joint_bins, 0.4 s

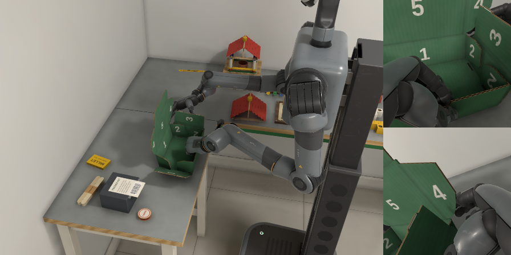R joints 9 21 -8 86 85 -54 7, 566 -107 94, -15 91 -38, 99 14 -7, 96, tips 18 -8 122, 29 108 123, 6 107 125, -18 107 121. L joints -16 4 -32 109 4 -47 41, 450 2 46, 0 -58 -81, -100 -7 4, 0, tips 17 -39 123, 24 -52 123, 6 -54 124, -13 -55 121. Torso joints 753. Base. Camera 82 1265 1152, 24 -76 -61, -96 -30 -1

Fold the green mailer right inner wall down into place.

109 125 130 149 123 142 127 255 128 128 128 128 127 129 128 128 128 128 128 128 130 129 128 128 130 126 129 0 128 128 128 128 128 128 128 128 128 128 128 128 128 128 128 128
